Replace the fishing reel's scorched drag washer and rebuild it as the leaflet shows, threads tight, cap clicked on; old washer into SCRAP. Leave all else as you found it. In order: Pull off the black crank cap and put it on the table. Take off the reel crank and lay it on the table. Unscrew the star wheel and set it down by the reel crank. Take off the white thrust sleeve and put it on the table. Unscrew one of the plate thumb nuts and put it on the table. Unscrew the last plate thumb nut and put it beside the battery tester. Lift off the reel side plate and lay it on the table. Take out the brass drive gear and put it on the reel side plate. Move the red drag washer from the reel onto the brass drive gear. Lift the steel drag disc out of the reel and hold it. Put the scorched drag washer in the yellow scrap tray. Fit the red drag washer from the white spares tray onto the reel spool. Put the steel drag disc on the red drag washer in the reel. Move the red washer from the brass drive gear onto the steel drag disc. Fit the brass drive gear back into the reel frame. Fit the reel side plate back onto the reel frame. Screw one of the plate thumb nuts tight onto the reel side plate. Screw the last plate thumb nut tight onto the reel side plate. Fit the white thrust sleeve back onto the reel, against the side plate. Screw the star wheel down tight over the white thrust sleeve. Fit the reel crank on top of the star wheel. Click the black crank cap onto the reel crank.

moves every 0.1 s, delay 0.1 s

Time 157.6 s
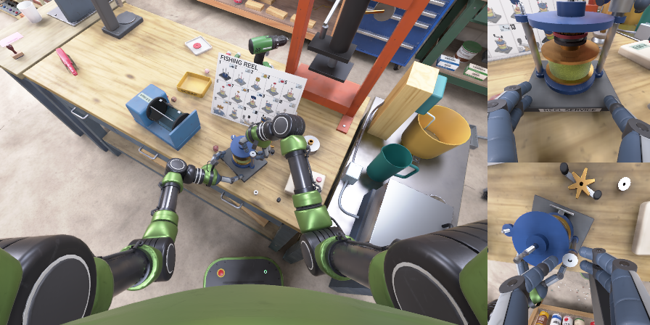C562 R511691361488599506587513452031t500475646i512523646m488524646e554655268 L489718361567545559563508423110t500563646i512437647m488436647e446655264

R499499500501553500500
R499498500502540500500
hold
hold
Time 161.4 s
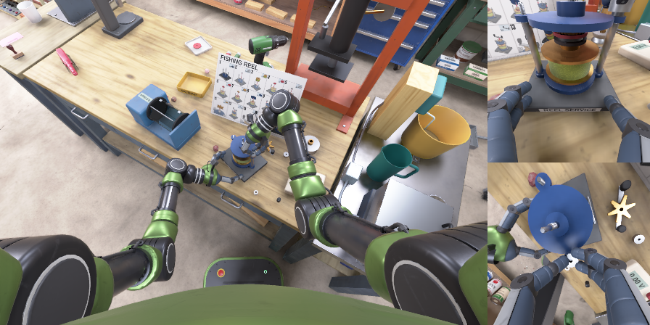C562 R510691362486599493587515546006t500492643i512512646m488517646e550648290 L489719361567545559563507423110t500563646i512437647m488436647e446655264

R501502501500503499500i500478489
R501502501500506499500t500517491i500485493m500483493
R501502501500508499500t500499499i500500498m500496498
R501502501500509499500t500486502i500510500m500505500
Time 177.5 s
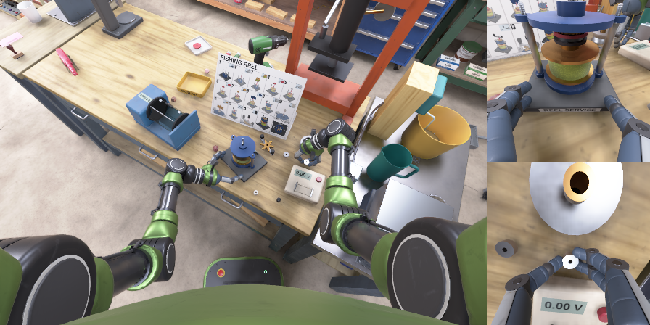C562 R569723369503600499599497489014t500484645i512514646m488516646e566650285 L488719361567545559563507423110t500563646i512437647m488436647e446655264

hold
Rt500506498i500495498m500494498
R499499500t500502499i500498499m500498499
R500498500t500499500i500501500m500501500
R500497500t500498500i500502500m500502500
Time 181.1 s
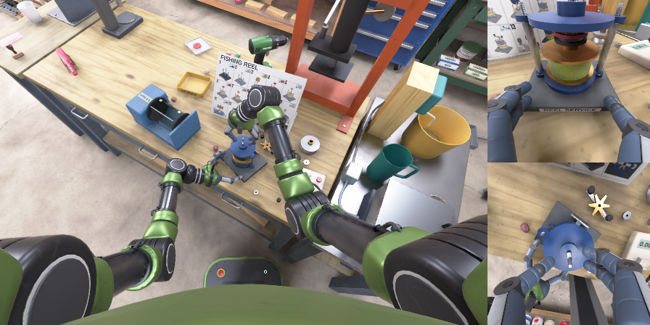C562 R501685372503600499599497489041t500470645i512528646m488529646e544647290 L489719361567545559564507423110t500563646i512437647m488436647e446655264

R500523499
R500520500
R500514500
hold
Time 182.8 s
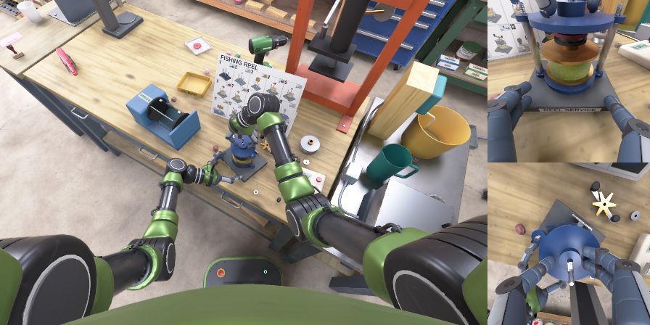C562 R501692372503600500599497489030t500476646i512523647m488523646e545647289 L489719361567545559563507423110t500563646i512437647m488436647e446655264

R501499500t500508498i500494498m500495499
Rt500514494i500490496m500490496
R500498500t500519491i500486494m500486494
R500492500
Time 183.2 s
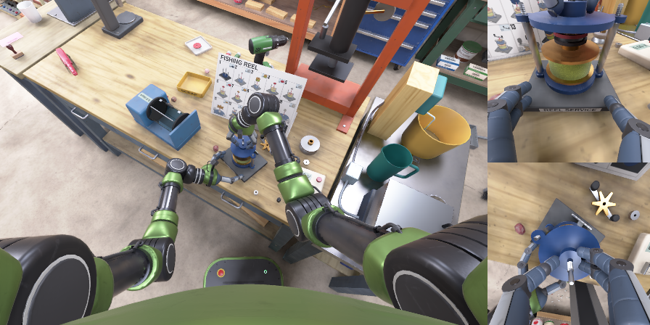C562 R501692372503600499599497489024t500479645i512520646m488521646e545647289 L489718361567545559564507423110t500563646i512437647m488436647e446655264

R500484500t500519493i500485495m500485495
R501472500t500518493
R501461500t500515495i500487496m500487496
R501453500t500517493i500486495m500485495
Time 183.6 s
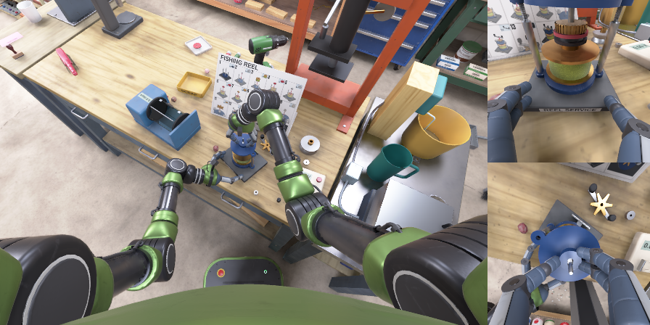C562 R501686371503600499599497489023t500480645i512520646m488521646e544647290 L489719361567545559564507423110t500563646i512437647m488436647e446655264

R502451498500501500500t500518493
R510460491500506500500
R521473482500512500500
R533494473500518500500
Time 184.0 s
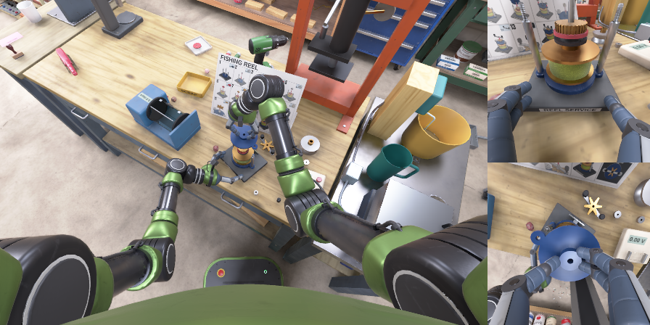C563 R503672370503600500599497484023t500480645i512520646m488521646e545647290 L489719361567545559564507423110t500563646i512437647m488436647e447655264

R541512466500522500500
R544527463500525500500
R544536464499526499500
R540544467499526500500
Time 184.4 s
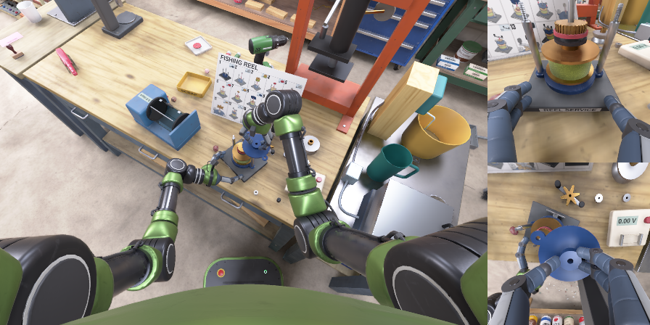C562 R516678359503600499591497460023t500480645i512520646m488521646e551653275 L489719361567545559563507423110t500563646i512437647m488436647e446655264

R536551471500526499500
R529557476500525500500
R523562480500525499500
R517564486500525500500
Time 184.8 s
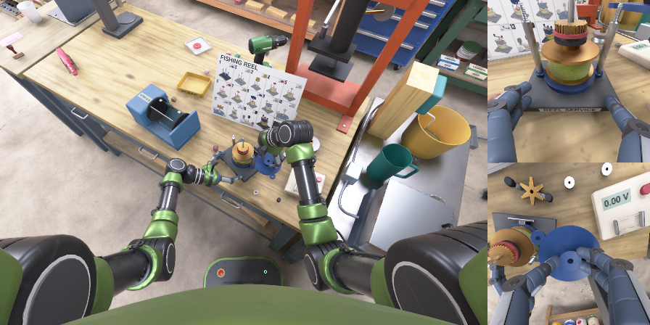C562 R526695351502600498577497436023t500480645i512520646m488521646e556656259 L489719361567545559563507423110t500563646i512437647m488436647e446655264

R512564490500524499500
R507558494500520500500
R503550497501515500500
R501538498501509500500
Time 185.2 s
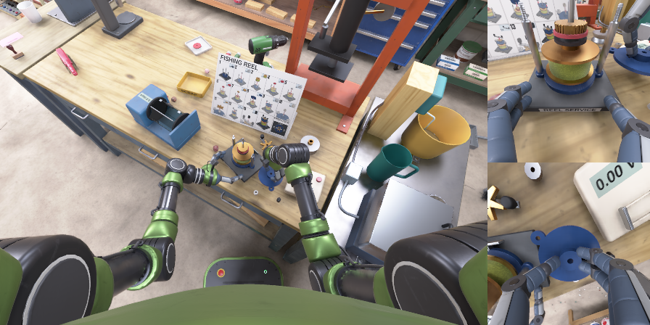C562 R529714349502600497560496420023t500480645i512520646m488521646e557657253 L489719361567545559563507423110t500563646i512437647m488436647e446655264

R500527499
R500515500
R500507500
Rm500484494
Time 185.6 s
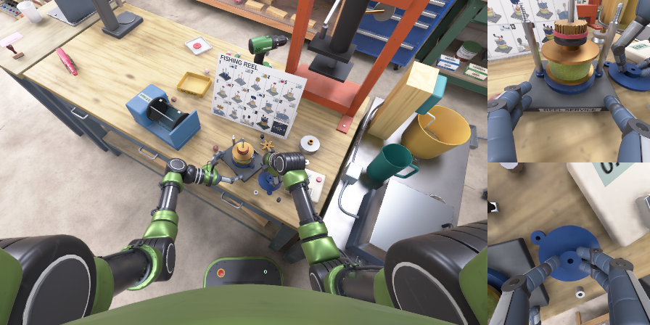C562 R530721349502600497557497418023t500480645i512520646m488521646e558657252 L489719361567545559563507423110t500563646i512437647m488436647e446655264

hold
R500500500
hold
Rt500513496i500489497m500488496
Rt500505499i500496499m500496499
Rt500499500i500501500m500501500
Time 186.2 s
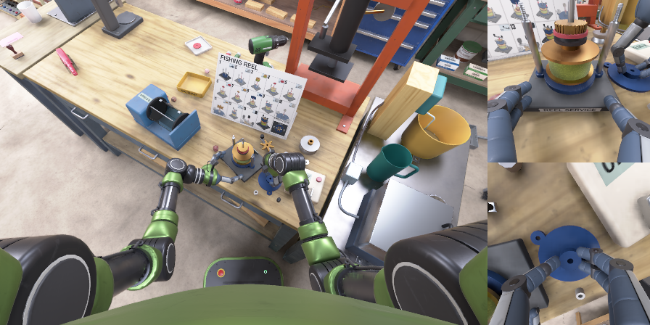C562 R530721349502600497557497418024t500479645i512520647m488521646e558657252 L489719361567545559563507423110t500563646i512437647m488436647e446655264

R500498500t500498500i500502500m500502500
R500497500t500497500i500503500m500503500
R500490500t500497500i500504500m500504500
R499482500500499500500t500490500i500511500m500510500
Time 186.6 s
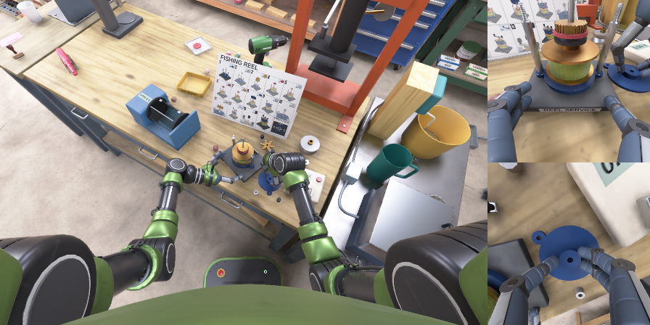C562 R530720349502600497557497418031t500476645i512523647m488524646e558657252 L489719361567545559563507423110t500563646i512437647m488436647e446655264

R497466500500495500500
R494453499500489500500t500493500m500506500
R483444496500483500500
R470443494499479500500
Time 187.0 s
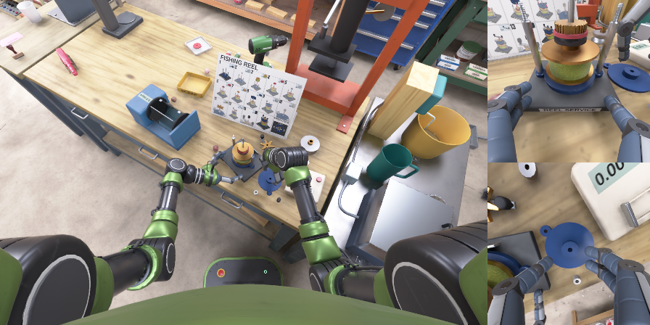C562 R528708349502600498564497423049t500467645i512532647m488532647e557657252 L489719361567545559563507423110t500563646i512437647m488436647e446655264

R454452491499476499500t500499500
R443462492499475499500
R439470503500474500500
R442474520500474500500
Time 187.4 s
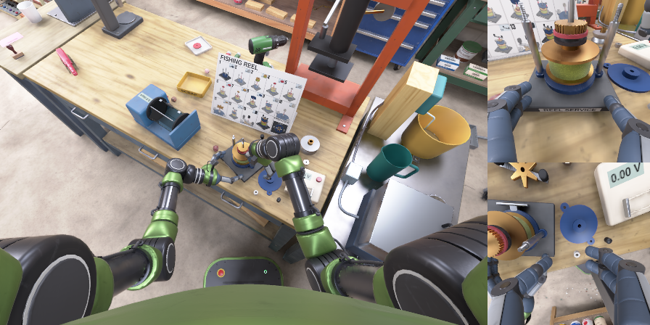C562 R512694347503600498582496443049t500466645i512533647m488533647e555656259 L489719361567545559563507423110t500563646i512437647m488436647e446655264

R457477540500474501500
R474480555499475501500
R488485561499477501500
R496491558500480501500
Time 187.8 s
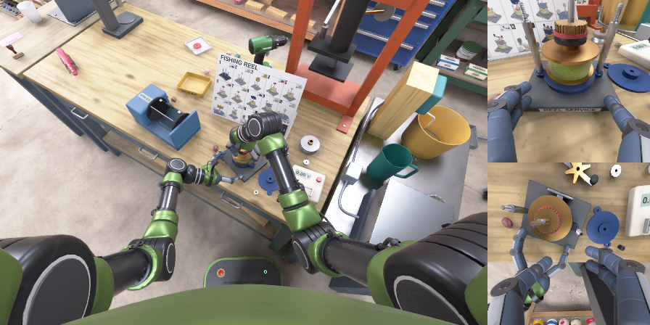C562 R501688360504600499594496467050t500466645i512533647m488533647e547652278 L489719361567545559563507423110t500563646i512437647m488436647e446655264

R499501543500485500500
R500510526500490500500
R500511511
hold
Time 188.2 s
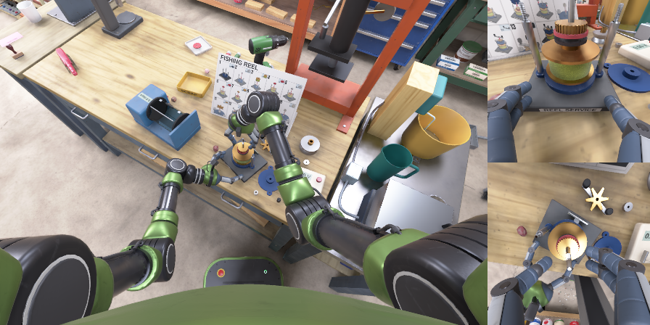C563 R501689371504600499598496480050t500466645i512533647m488533647e545648287 L489719361567545559564507423110t500563646i512437647m488436647e446655264

hold
hold
hold
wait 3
R501509500
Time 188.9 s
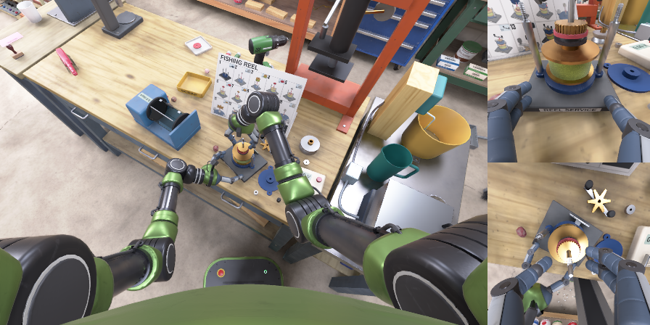C562 R501690371504600499598496481050t500466645i512533647m488533647e545647288 L489719361567545559563507423110t500563646i512437647m488436647e446655264

R501518500
R501523500
R501521500501500500500
R500514500
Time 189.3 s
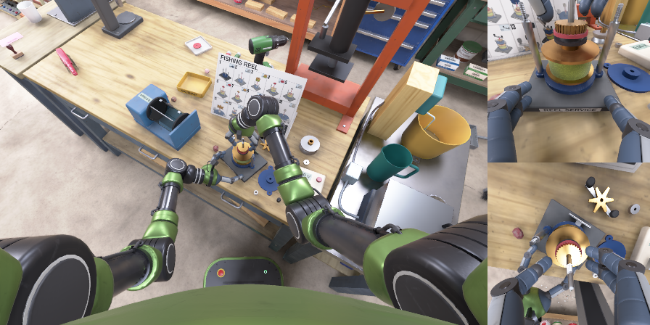C562 R501696372504600499598496481050t500466645i512533647m488533647e545648288 L489719361567545559564507423110t500563646i512437647m488436647e446655264

hold
hold
hold
hold
Rt500504500i500496500m500496500
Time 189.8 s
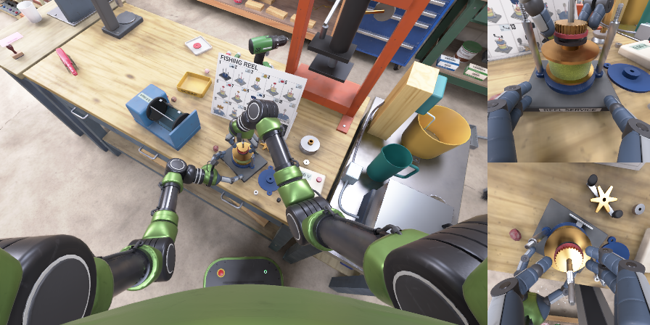C562 R501697372504600500598496480050t500466645i512533647m488533647e545648287 L489719361567545559564507423110t500563646i512437647m488436647e446655264

Rt500512500i500488500m500488500
R500501500t500509500i500492500m500492500
Rt500503499i500497499m500497499
R501501500t500503499i500498499m500499499
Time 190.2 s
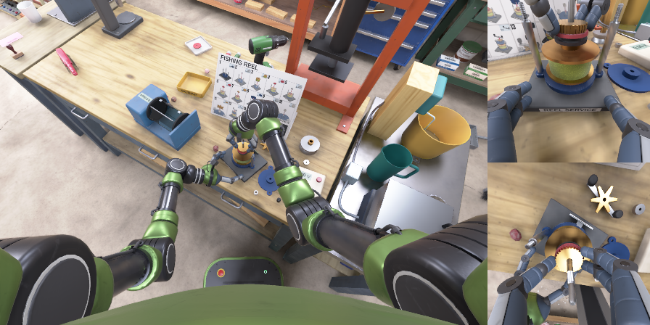C562 R501698372504600500598496480035t500474645i512525646m488525646e545648287 L489719361567545559564507423110t500563646i512437647m488436647e446655264

hold
Rt500505499i500496499m500496499
Rm500496500
Rt500505499
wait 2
Rt500506499i500496500
R500500500t500507498m500496499
